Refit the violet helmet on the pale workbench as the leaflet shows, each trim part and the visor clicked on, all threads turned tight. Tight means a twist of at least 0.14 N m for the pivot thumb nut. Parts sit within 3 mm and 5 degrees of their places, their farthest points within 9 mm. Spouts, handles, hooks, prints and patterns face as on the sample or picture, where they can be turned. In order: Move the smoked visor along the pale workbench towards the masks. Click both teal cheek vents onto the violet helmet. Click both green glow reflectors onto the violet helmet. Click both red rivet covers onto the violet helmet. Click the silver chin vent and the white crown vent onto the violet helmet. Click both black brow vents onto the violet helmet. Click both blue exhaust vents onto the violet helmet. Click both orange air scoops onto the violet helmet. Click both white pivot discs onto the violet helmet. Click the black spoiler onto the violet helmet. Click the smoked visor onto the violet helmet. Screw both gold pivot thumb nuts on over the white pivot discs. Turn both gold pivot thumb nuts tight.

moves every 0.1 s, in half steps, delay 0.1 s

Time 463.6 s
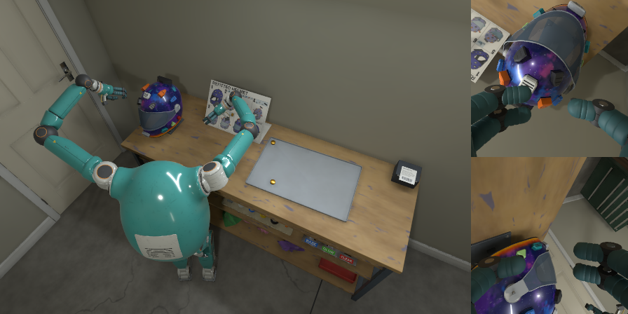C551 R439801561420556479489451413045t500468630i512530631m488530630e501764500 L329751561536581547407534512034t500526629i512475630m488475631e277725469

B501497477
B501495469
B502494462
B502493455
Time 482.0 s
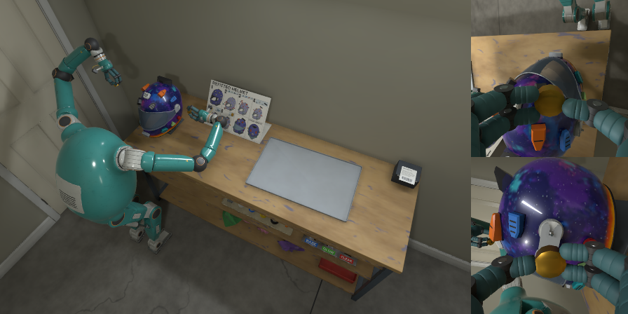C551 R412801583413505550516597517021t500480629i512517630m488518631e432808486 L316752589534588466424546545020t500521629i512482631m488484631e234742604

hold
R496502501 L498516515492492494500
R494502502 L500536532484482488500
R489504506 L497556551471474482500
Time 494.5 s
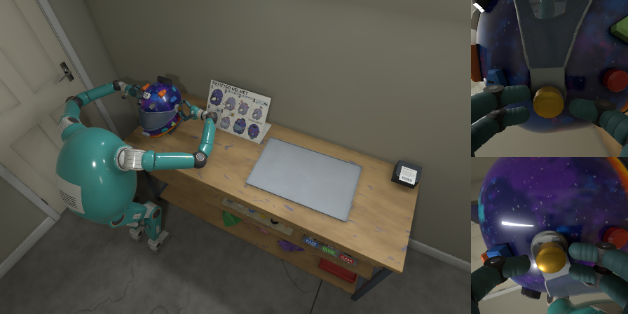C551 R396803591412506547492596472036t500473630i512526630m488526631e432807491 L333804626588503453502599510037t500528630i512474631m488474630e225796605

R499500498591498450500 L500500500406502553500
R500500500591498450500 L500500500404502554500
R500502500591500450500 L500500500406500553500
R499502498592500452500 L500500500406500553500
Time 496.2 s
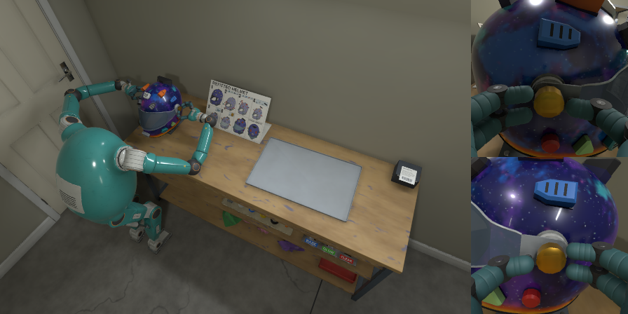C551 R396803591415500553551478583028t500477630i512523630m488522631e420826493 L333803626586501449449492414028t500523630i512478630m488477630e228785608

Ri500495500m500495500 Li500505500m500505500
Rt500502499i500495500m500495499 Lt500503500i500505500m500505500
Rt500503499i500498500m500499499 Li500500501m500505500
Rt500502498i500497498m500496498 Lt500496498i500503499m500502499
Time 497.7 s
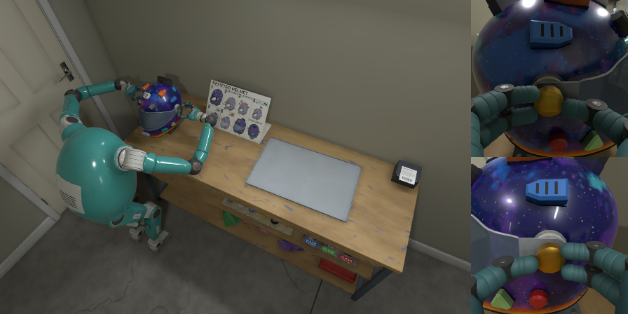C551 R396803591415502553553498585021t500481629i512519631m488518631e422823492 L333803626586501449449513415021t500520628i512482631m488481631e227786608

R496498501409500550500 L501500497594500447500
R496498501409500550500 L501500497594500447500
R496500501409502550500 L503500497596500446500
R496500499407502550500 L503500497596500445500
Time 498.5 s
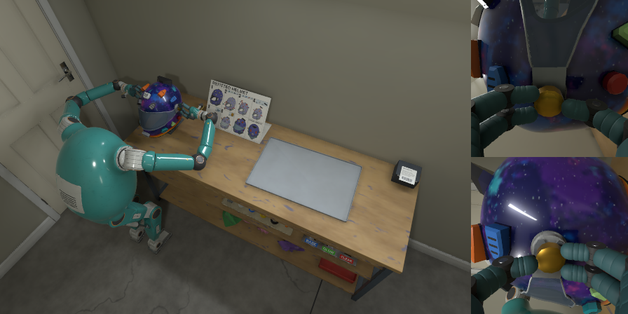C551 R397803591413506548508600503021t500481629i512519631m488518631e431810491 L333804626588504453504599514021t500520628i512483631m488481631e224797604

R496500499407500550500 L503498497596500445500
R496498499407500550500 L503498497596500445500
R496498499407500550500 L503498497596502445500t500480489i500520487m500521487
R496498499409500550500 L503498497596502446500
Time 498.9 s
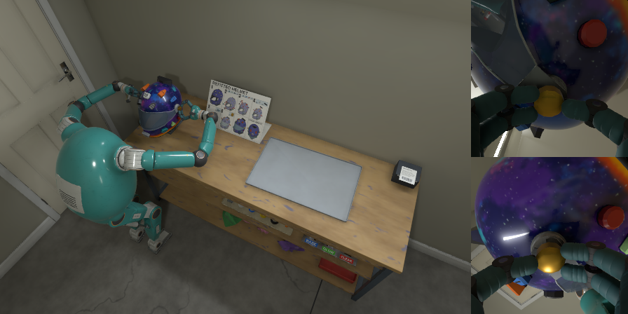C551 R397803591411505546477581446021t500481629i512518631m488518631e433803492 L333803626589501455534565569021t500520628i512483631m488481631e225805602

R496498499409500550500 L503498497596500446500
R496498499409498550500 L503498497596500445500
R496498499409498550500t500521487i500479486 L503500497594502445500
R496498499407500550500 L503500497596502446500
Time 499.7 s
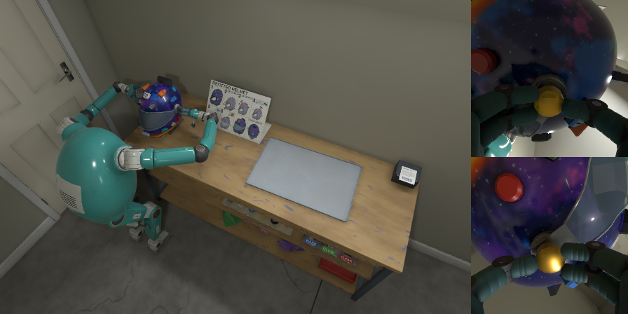C551 R397803591411498546467433433021t500480629i512518631m488518631e436794491 L333803626588496453521414546021t500520628i512483631m488481631e235821597

R496496501407498550500 L503500497596502446500
R496498501409500550500 L503500497596500446500
R496498501409500550500 L503500497596500446500
R496498501407500550500 L503500497596500446500
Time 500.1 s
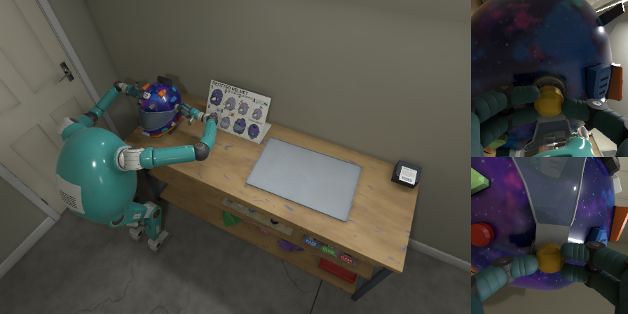C551 R397803591412497548495401484021t500480629i512518631m488518631e437789491 L333803626587497450488402486021t500520628i512483631m488482631e241825596

R496498501407500550500 L503500497594502447500
R496498501409500550500 L503500497596502446500
R496498501409500550500 L503500497596500446500
R496498501409500550500e501462504 L503500497593500448500t500480490m500521486
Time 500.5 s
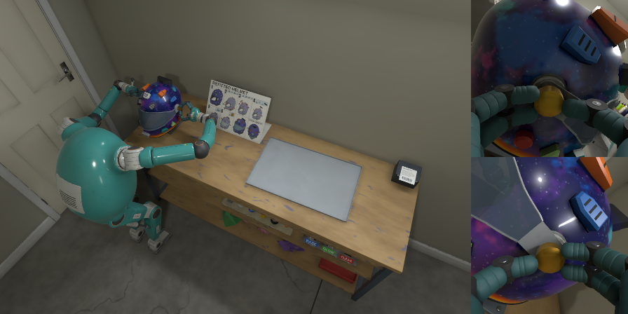C551 R397803591414498551532419549021t500480629i512518631m488518631e438783490 L333803626586499448456447428021t500520628i512483631m488481631e246827595

R496498501407500550500 L503500497580500456500
R496498501410500547500 L503500497561500466500
R496498501423500541500 L503500497534500481500
R496498501441500533500t500520488i500479485 L503500497513500494500
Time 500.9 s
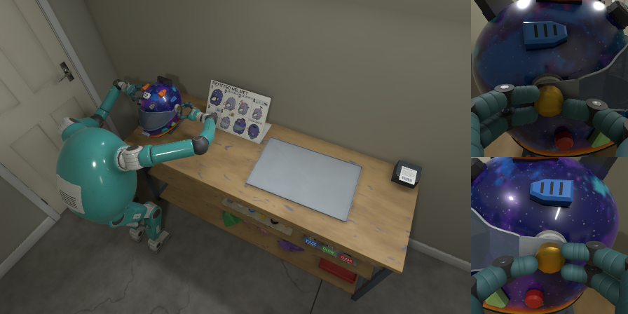C551 R397803591415502553553493585021t500480629i512518631m488518631e438776491 L333803626586501449450521416021t500520628i512483631m488481631e249829594

R496498501466500519500
hold
hold
R498500501500500500500t500516492i500483490m500484492 L500500500t500485493i500516491m500517490
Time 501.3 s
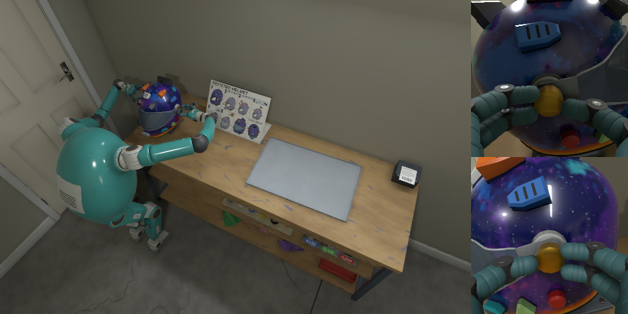C551 R397803591415503552552525582021t500480629i512518631m488518631e438774491 L333803626586502449450527418021t500520629i512483631m488481631e250829594

R500500500t500506498i500494497m500494498 Lt500495498i500506497m500506497
Rt500499500i500501500m500501500 L498500501t500501500i500499500m500499500
R500500500504500499500t500498500i500502500m500502500 L498500501496500501500t500502500i500498500m500498500
R500500500524500488500t500496500i500504500m500504500 L500500500476500512500t500504500i500496500m500496500
R500500500547500475500t500495500i500505500m500505500 L500500500452498528500t500505500i500495500m500495500
R500500500568500462500t500494500i500507500m500507500 L500500500429498541500t500505500i500492499m500494499
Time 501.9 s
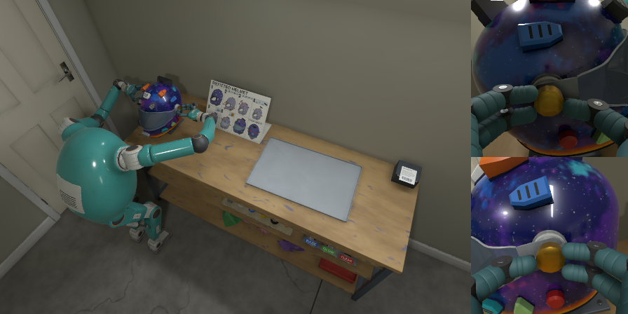C551 R397803591415502552552517584024t500479629i512520631m488520631e438774491 L333803626586501448449519416024t500522629i512481631m488480631e249829595

R500500500584500455500i500505499m500505499 L500500500414500548500i500494499
R500500500590500453500 L500500500407500550500t500502501
R500502500592500452500 L500500500406500553500i500499500
R500502500591500450500e498524501 L500500500406500553500
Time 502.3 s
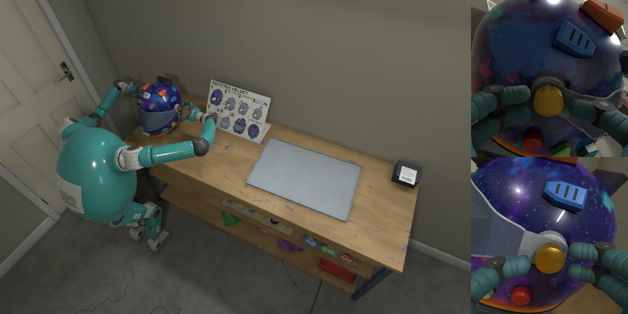C551 R397803591415499552546452575036t500473629i512526631m488526631e438780490 L333803626586499448455451425035t500527629i512474631m488474631e245827596

R500500500591500450500 L500500500406500553500
R499498503591498450500 L500500500406500553500
R501502502591498450500 L500502500406500553500
R501500502591500450500 L500500500406498553500
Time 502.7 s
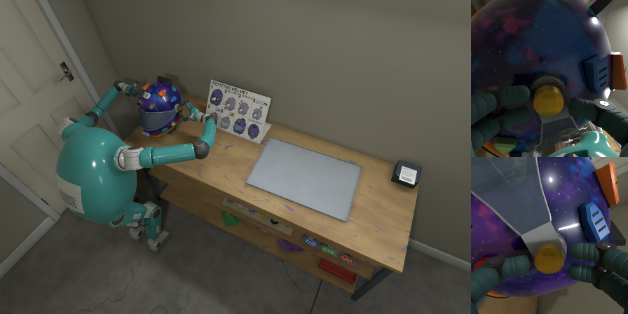C551 R396803591413497550517404523037t500473629i512526630m488526630e437786490 L333803626586497450485403481036t500527630i512474631m488474631e240824597

R500500500590500453500 L500500500407498552500
R500500500592500452500 L500500500407500552500
R500500500591500450500e495518506 L500500500406500553500
R500500500591500450500 L500498500406500553500
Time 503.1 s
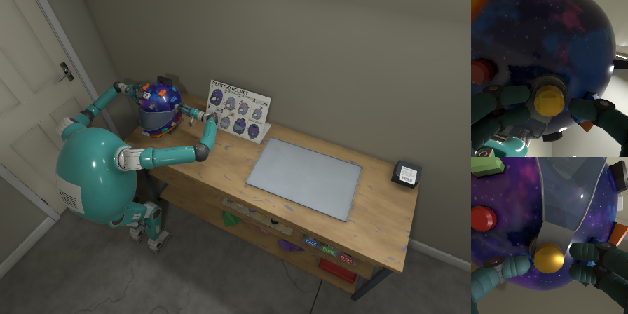C551 R396803591412497546480412456037t500473629i512526630m488526630e436792491 L333803626588496453523416549036t500527630i512474631m488474631e234820598

R500498500591500450500 L500500500406500553500
R500500500589498451500 L500500500406500553500
R501498502591498450500 L500498500406500553500
R500500500592500452500 L499500498406500553500
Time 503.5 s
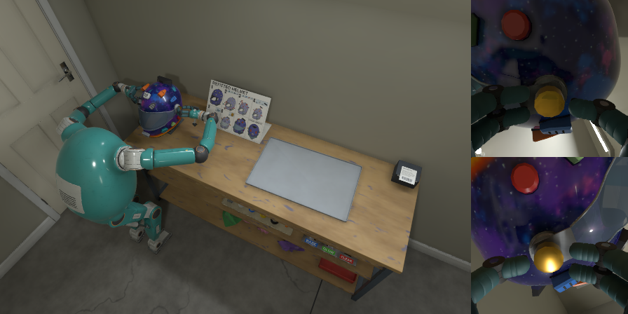C551 R396803591410500544458472414037t500473629i512526630m488526630e435797492 L333803626589498455544482588036t500527630i512474631m488474631e228813600

R497500499592500452500e497516497 L499500498406500553500
R498498501591500450500 L500500500406500553500
R500498500591500450500 L500500500406500553500
R500500500591498450500 L501500502406500553500
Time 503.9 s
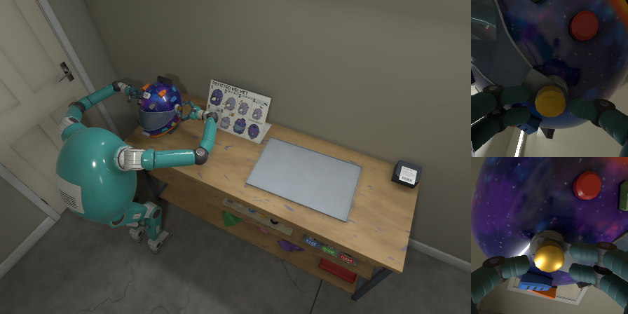C551 R396803591410503544460539417037t500473629i512526630m488526630e434801492 L333803625589501455539551577036t500527630i512474631m488474631e225804602

R499500498591498450500 L500500500406500553500
R497500499592500452500 L500500500406500553500
R500500500592500452500 L500500500406500553500
R500500500591500450500 L500500500406500553500
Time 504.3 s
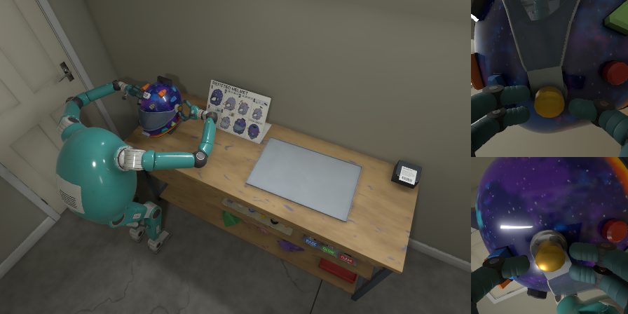C551 R396803591412506547492596472037t500473629i512526630m488526630e432807491 L333803626588503453503599512036t500527630i512474631m488474631e224796604

R499500498589500451500 L500500500407500552500
R499500498591500450500e489528497 L500498500406500553500
R498500501591498450500 L502500499406500553500
R500500500591498450500 L500500500406502553500
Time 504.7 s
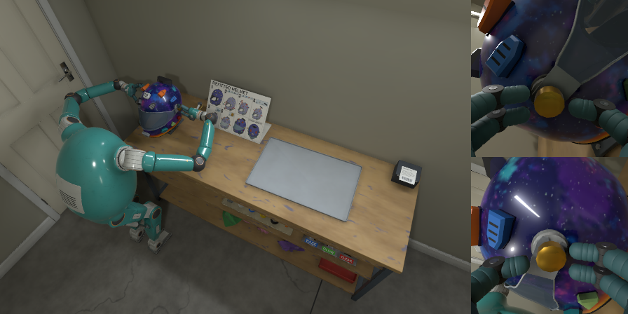C551 R396803591414506550524592531037t500473629i512526630m488526630e429813490 L333803626587504451470583452036t500527630i512474631m488474631e226790606

R500500500592498452500 L500500500409500550500
R500502500592500452500 L500500500422500544500
R498502501587500451500 L500500500439500534500
R497500499577500457500 L500500500466500519500
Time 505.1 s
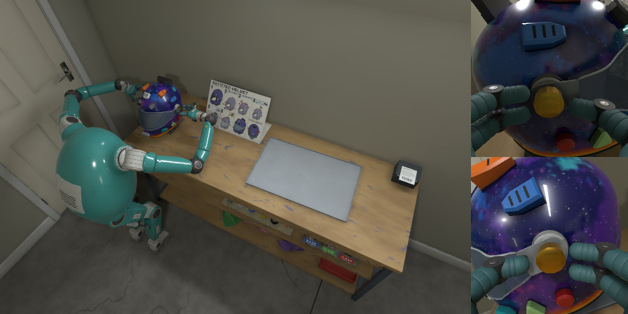C551 R396803591415503552551528581037t500473629i512526630m488526630e424821492 L333803625586501449449511415036t500527630i512474631m488474631e227786608

R499500498559498469500
R500502500533500483500
R501500502511500494500 L500500500500500500500
hold
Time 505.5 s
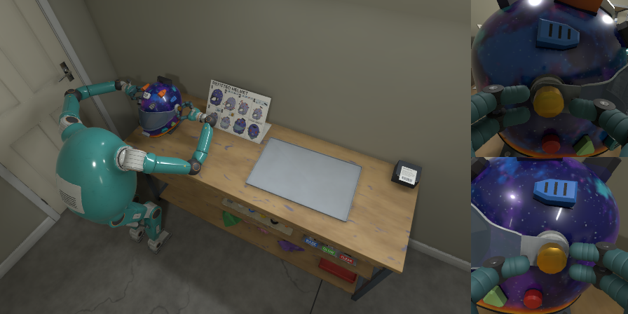C551 R396803591415501552551480584037t500473629i512526630m488526630e420826493 L333803625586501449449493414036t500527630i512474631m488474631e228785608

hold
Rt500506500i500496500m500496500 Lt500495500i500504500m500504500
Rt500507500i500495500m500495500 Lt500494500i500505500m500505500
Li500505500m500505500
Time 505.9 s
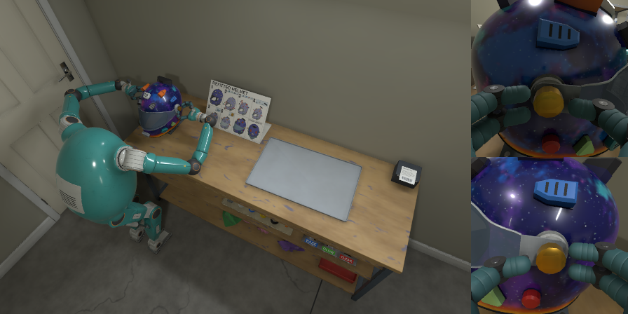C551 R396803591415500553551478583033t500475629i512525630m488525630e420826493 L333803625586501449449493414032t500525630i512475631m488475631e228785608

Ri500495500m500495500 Li500505500m500505500
Ri500495500m500495500 Lt500501500i500505500m500505500
Rt500501500i500495500m500495500 Lt500504500i500505500m500505500
Rt500497500i500495500m500500501 Li500505500m500499500
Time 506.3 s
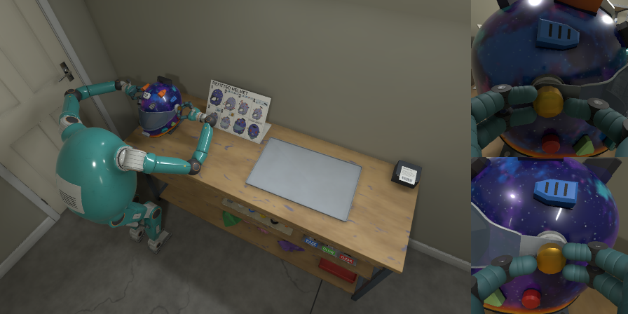C551 R396803591415500553551478583023t500479629i512519630m488519631e420826493 L333803625586501449449493414024t500522630i512481631m488481631e228785608

Ri500498500m500501500 Lt500496498i500503498m500503498
Rt500503499i500498499m500497499 Lt500486493i500509495m500510495
Rm500496498 Lt500478488i500515491m500517491
Ri500497499 Li500517490
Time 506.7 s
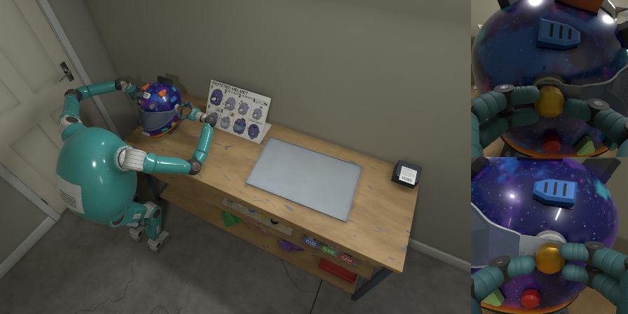C551 R396803591415500553551478583022t500479629i512517631m488519631e421826494 L333803626586501449449493414021t500521628i512482631m488482630e228785608

Rt500503499m500496499 Lt500483491i500516492m500515493
Lt500485492i500515492m500514493
L502500499
Lt500483491i500517491m500516492
Lt500484491i500516491m500515492
R497500499496500501500 L502500499503500497500t500482489i500517490m500517491
R497500499476500512500 L502500499523500486500t500480488i500519489m500518490
R497500499453500525500 L501500497545500475500t500479487i500520488m500519489
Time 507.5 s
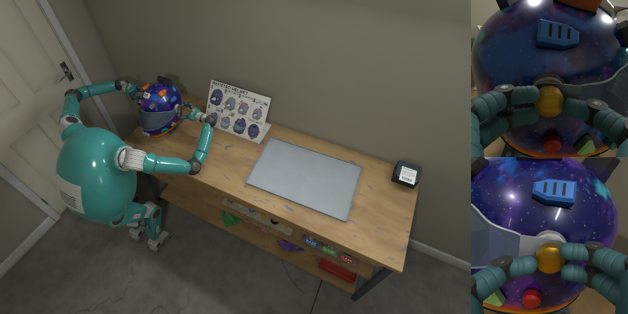C551 R396803591415501553552482584021t500480629i512518631m488518631e421825493 L333803626586500448448497414021t500520629i512482631m488482630e228785608

R497500499430500539500e523472486 L501500497566500462500
R497500499414500546500 L502500499582500453500
R497498499407500550500 L502500499589498451500
R496500501405500551500 L502500499591498448500
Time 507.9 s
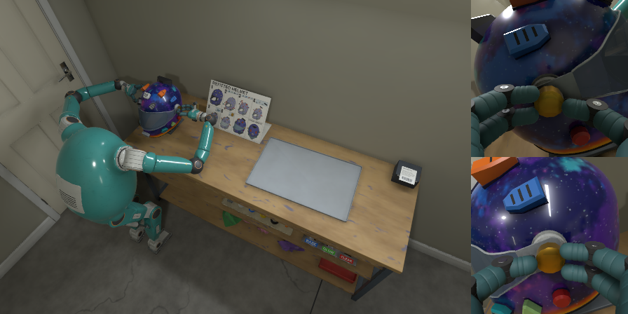C551 R396803591415504552549542576021t500480629i512518631m488519631e425820491 L333803626586502449456554428021t500520629i512482631m488482630e227788607

R496500499407500550500 L502500499589500449500
R496500499405502551500 L504500499589500449500
R496498499405502551500 L504500499591500448500
R496500499406500553500 L504498499591500448500
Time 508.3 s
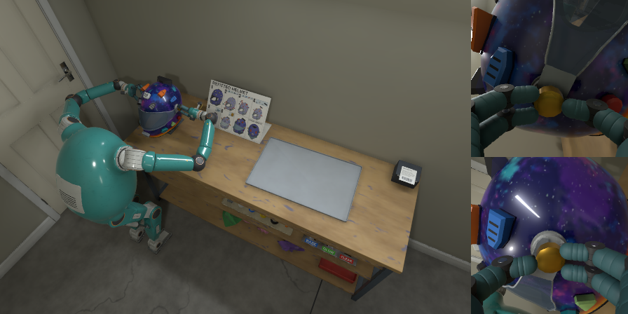C551 R396803591414507550522594525021t500480629i512518631m488518631e429813490 L333803626587503452486597482021t500520629i512482631m488482630e225793606

R496500499406500553500 L504498499589500449500
R496498499405500551500 L504498499589500449500
R496498499407500550500 L504498499589500449500
R496498499405500551500 L503498497591500448500
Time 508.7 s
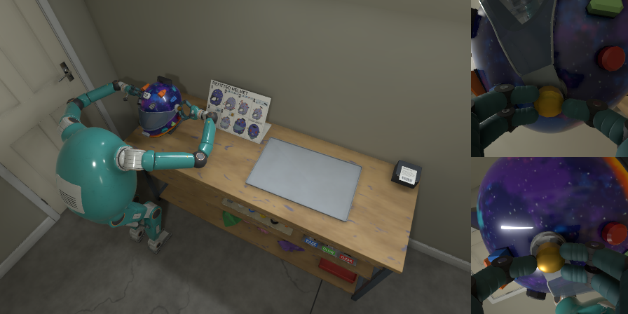C551 R396803591412506546484589458021t500480629i512518631m488518631e432806491 L333804626589503454522586546021t500520629i512482631m488482630e225800604

R496498499405500551500e510468505 L503498497591500448500
R496498499407500550500 L503498497589500449500
R496498499407500550500 L503498497589500449500
R496498501405500551500 L503498497591502448500
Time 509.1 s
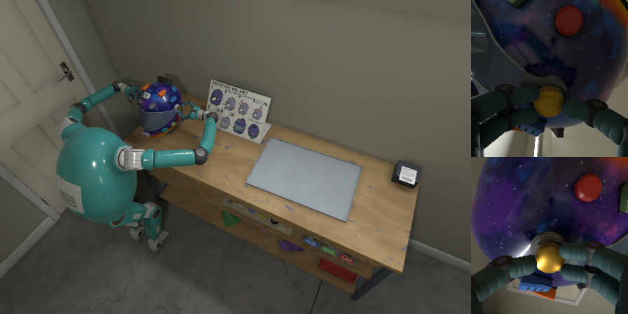C551 R396803591410503544459530414021t500479629i512517631m488518631e434800492 L333803626589500455543526586021t500520629i512482631m488482630e226808601

R496498501405500551500 L503498497591502448500
R496498499405502551500 L503498497589500449500
R496498499405502551500 L503498497591500448500
R496498501407500552500 L503498497591502450500
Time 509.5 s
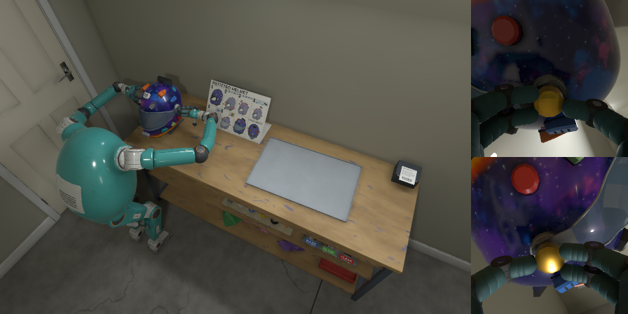C551 R396803591410500545459462417021t500479629i512517631m488518631e435796492 L333803626589497454541460582021t500520629i512482631m488482630e230816599

R496498501406500553500e506472500 L503498497589502451500
R496498501409500550500 L503498497589500449500
R496498501421500542500 L503500497591500448500
R496498501439500534500 L503500497589502451500
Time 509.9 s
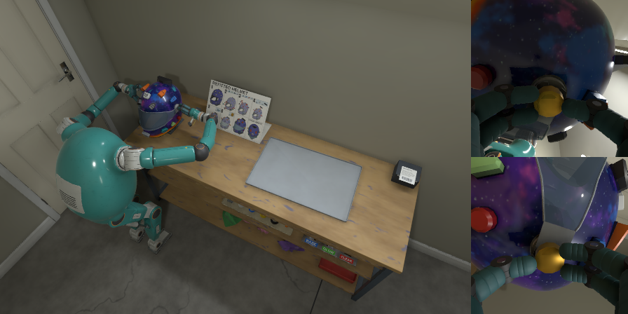C551 R396803591412497547489405472021t500479629i512517631m488518631e436791491 L333803626588496452511404527021t500520629i512482631m488482631e236822597

R496500501464500520500 L503500497575502458500
L503500497557500467500
L503500497534500481500
hold
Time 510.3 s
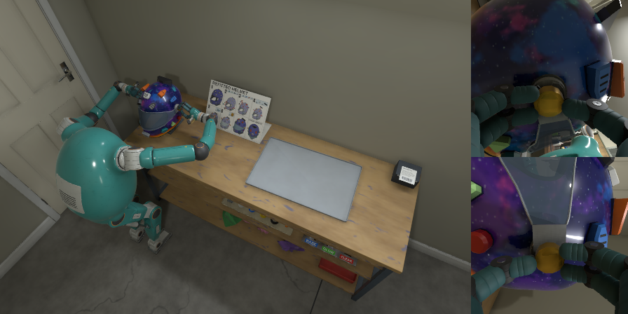C551 R396803591413496548500400493021t500479629i512517631m488518631e437789491 L333803626587497450485403481021t500520629i512482631m488482631e241825596

hold
R496498501478500511500 L503500497522500489500
R496498501455500525500 L503500497545500475500
R496500501436500535500 L503500497564500465500
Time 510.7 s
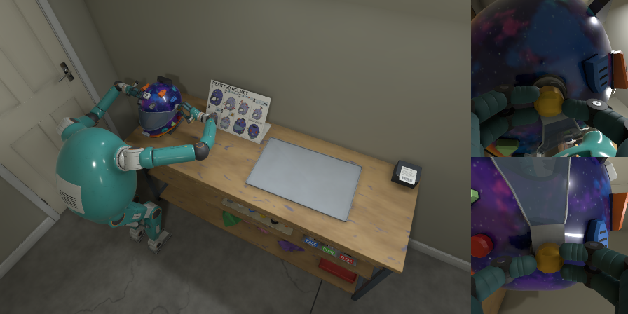C551 R396803591413497549503400499021t500479629i512517631m488518631e437788491 L333803626586497450479407470021t500520629i512482631m488482631e242825596

R496500501423500541500 L503500497575500458500
R496498501429500539500 L503500497571502461500t500479488i500520486
R497500503444500530500 L503500497556502470500
R497500503467500517500i500498499m500494497 L504498499532500482500
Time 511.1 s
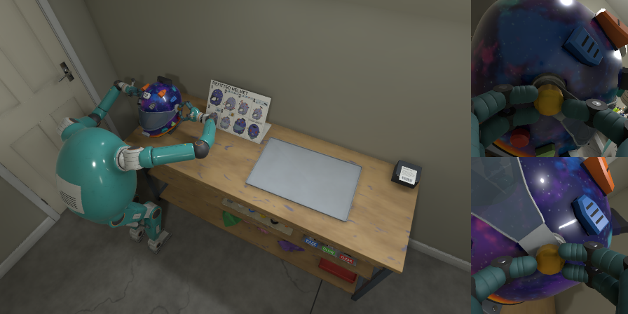C551 R396803591414498551532420550021t500480628i512516630m488519631e437784490 L333803625586499448456445429020t500520628i512481631m488483631e245827595

R499502503487502506500
Rt500504499i500498499m500493497 Lt500482491i500522486m500517489
Lt500483490i500519489m500515490
R499504504497500503500t500505498i500497498m500492496 L506494498505498496500
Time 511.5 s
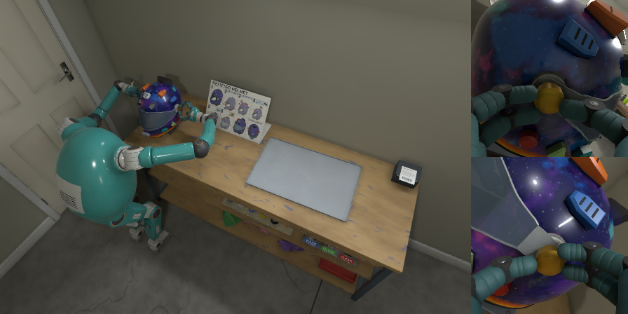C551 R396802591414498551536426557021t500479629i512515630m488519631e438782490 L333804625585499448453454424017t500517627i512481632m488485631e246827595

R499504504488500508500 L506494498522498489500
R499502504478500511500t500506498 L501492497538502480500t500489497i500521489m500516491
R499502503475502512500 L494488494544502473500t500495501i500519491m500514493
R499504503476502512500t500508498i500496498m500491496 L494486494542502474500t500495502i500520491m500513494
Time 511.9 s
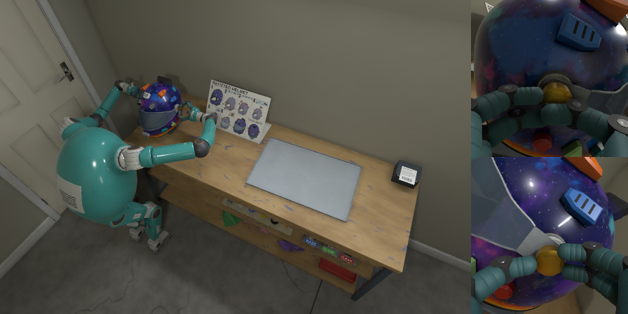C551 R396802591414498551539434564021t500479629i512515630m488519631e438782490 L334805626586500449451473417000t500501619i512486629m488493627e248827595

R499504503484502509500 L495486491528502483500t500495500i500522489m500513493
Rt500508497i500495497m500490495 Lt500493498i500523488m500514492
Lt500493497i500524487m500514491
Rt500509496i500494497m500489494 Lt500493497i500525487m500515491
